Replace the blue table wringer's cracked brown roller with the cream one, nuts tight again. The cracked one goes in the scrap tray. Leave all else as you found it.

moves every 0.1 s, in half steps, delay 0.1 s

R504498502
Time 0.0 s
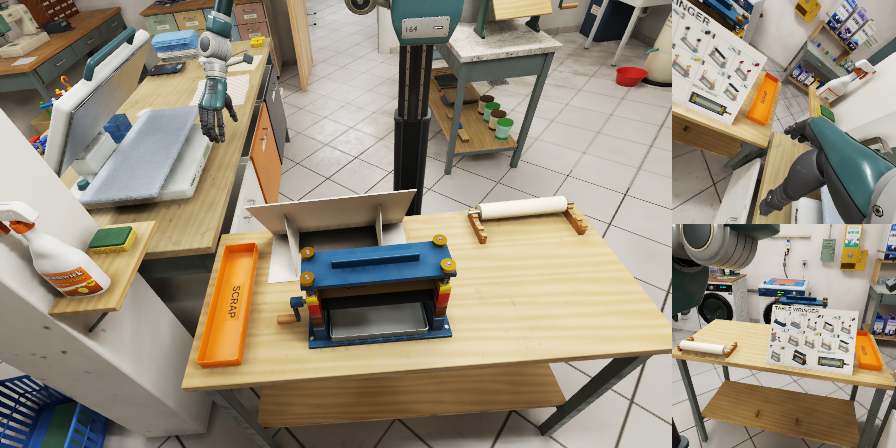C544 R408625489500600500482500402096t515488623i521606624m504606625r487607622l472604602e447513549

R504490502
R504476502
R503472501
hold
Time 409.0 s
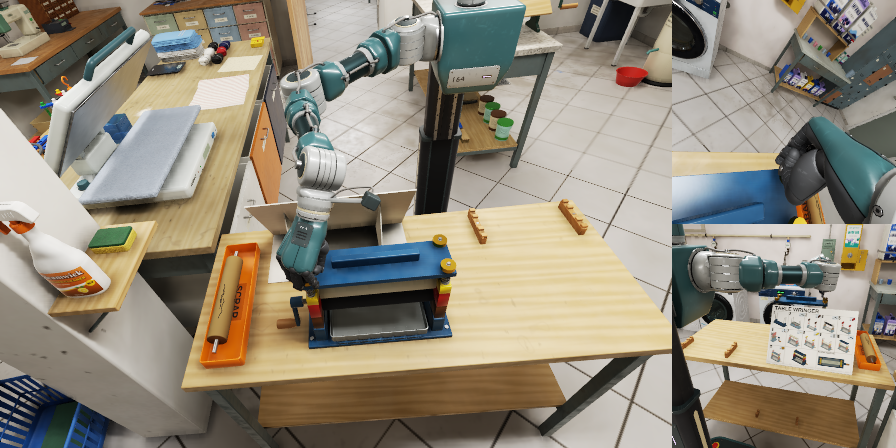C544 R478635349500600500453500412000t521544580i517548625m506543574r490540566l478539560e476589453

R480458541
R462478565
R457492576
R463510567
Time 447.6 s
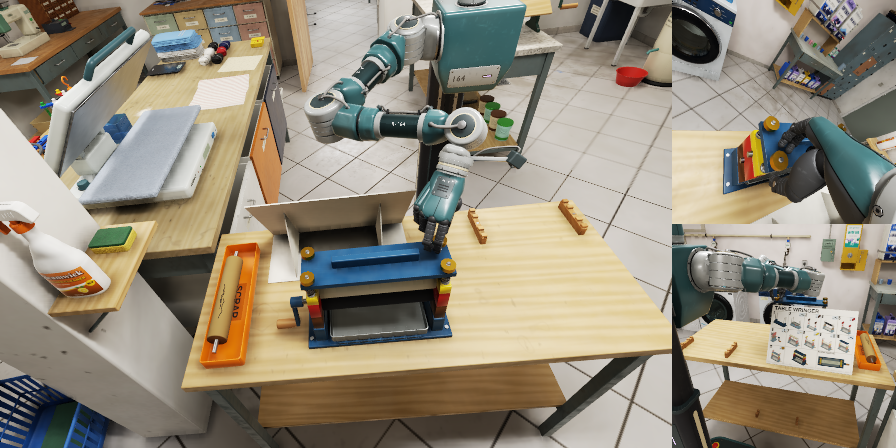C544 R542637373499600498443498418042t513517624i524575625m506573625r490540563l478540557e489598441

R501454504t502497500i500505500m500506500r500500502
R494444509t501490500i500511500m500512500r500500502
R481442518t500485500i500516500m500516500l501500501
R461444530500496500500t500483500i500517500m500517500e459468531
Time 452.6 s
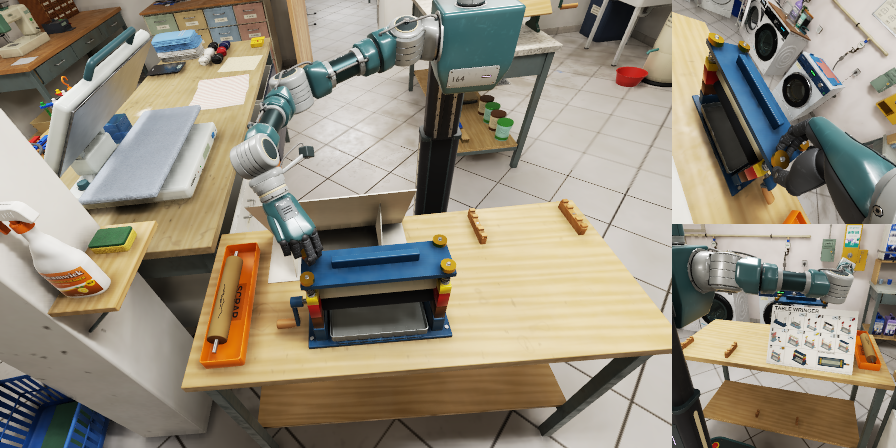C544 R472637371502600498556497417020t516530623i524566625m506565624r490540563l479539556e466594471

R505498503500558500500r500500497l500500498
R505498503498578500500t504531487i497485495m499485494l500500498
R502498502498584500500t507529489i497487496m499485494r500501497l500501498
R502498500498586500500t510525490i497488496m499487494
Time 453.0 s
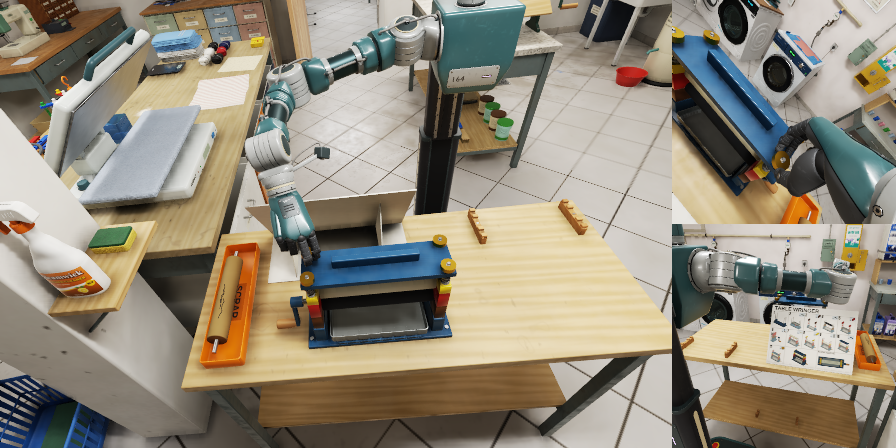C544 R473637371501600498533498406020t511530623i525564625m506565625r490540559l479539554e464592476

R502498500500586500500t512522492i497490496m500488495l500501499
R504496499500588500500t513520493i497491497m500490496r499501499l500501499
R504496501500588500500t514519494i497492497e513500465
R504496501498584500500t515520494r500501499l500501499
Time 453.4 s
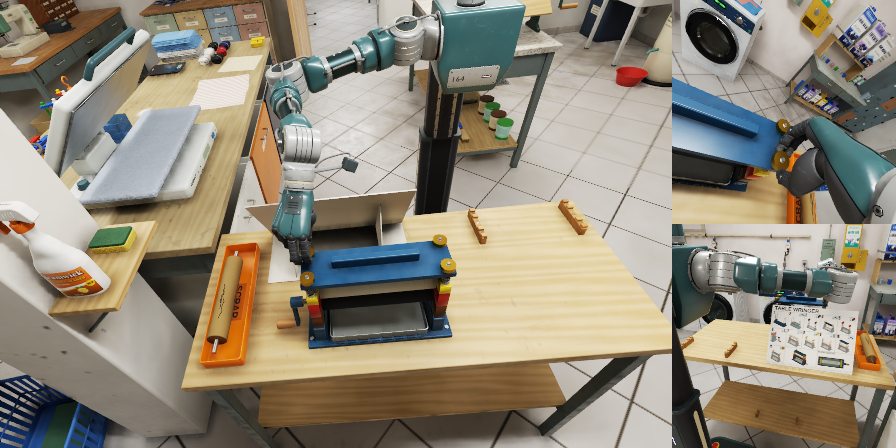C544 R473637370500600498468498405019t507530623i524563624m507565624r490541557l478541552e464592476

R506496501498576502500t517520493r500501499
R508496500500550500500t517521494i498489497m500494498r500502499
R511494496500522500500t516520493i498488496m500498499
Rt517521492i498487496m500497499
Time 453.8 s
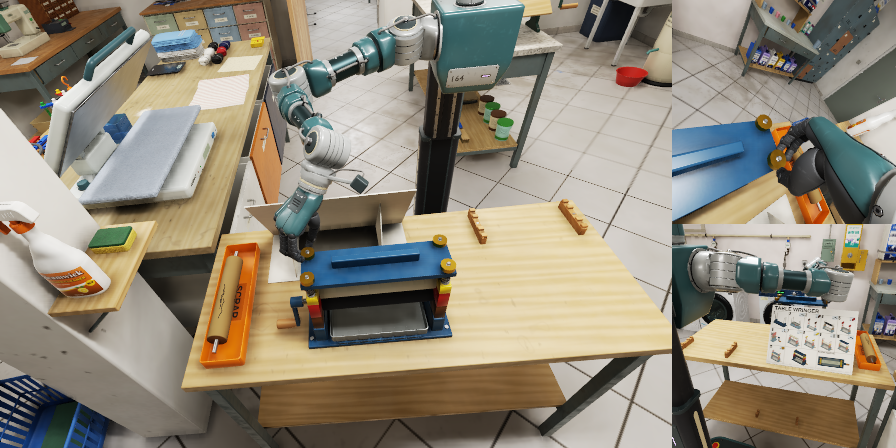C544 R471637371498600498429497430015t509532622i523565625m506559623r490542556l478542551e467593469

Rt517520493i498488496m500498499
Rt518518494
Rt509509498i499494499m500499500
Rt500501500i499500500m500499500
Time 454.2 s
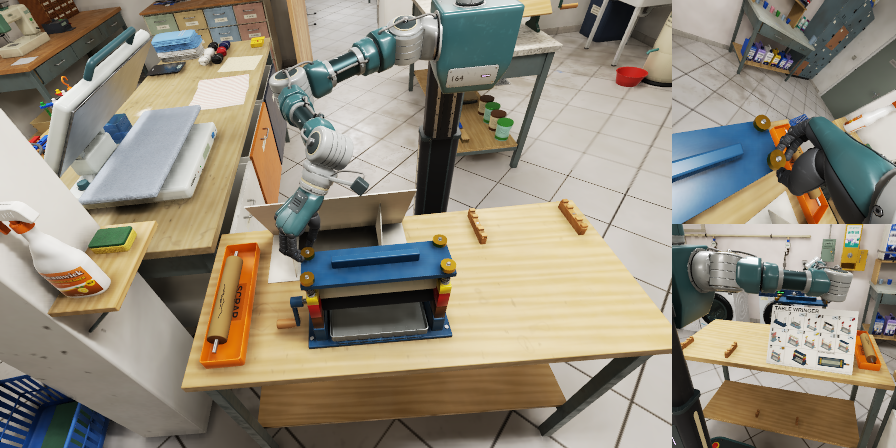C544 R471637371497600498426497433015t508532623i524564625m506559623r490543556l478542551e467593469

Rt500499500i500501500m500501500
Rt502499500i500502500m500502500
Rt504499500i500503500m500502500
Rt505499500i500503500m500502499
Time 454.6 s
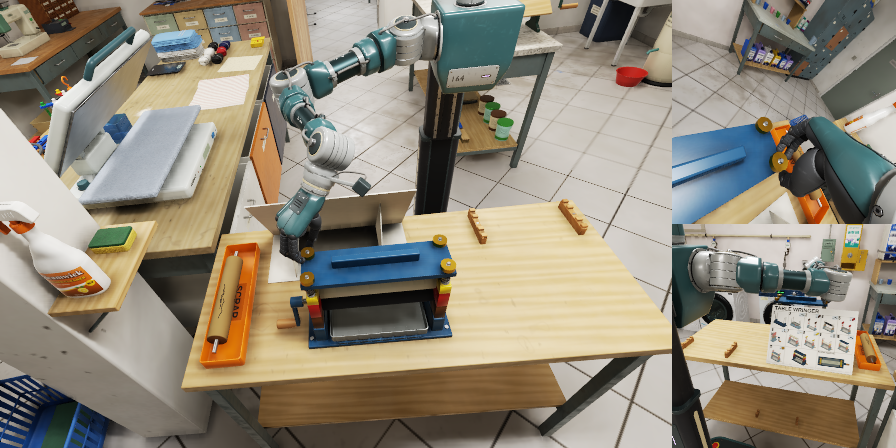C544 R472637370497600498426497433020t503529622i523566625m506562624r490543556l478542551e467593468

R508498500t508493501i500507500m500508500r500498504l500499503
Rt510492501i500505500m500510501r500499503
Rt509493501m500510501r500498506l501498506
Rt503497500m500504501r500499504l500499503
